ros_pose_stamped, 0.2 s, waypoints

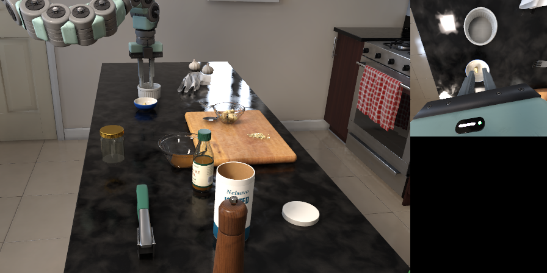R 517 122 1004, 0 0 -100, 99 15 0, 23. Base. Camera 456 -1334 1454, 17 89 -41, 98 -18 4
pose: {position: {x: 0.5172, y: 0.1216, z: 1.0043}, orientation: {x: 0.653, y: 0.757, z: 0.000, w: 0.000}}
gripper: {position: 0.0231}
base: {forward: 0.0000, left: 0.0000, turn_left: 0.000}

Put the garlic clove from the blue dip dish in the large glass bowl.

pose: {position: {x: 0.5173, y: 0.1207, z: 1.0019}, orientation: {x: 0.653, y: 0.757, z: 0.001, w: 0.000}}
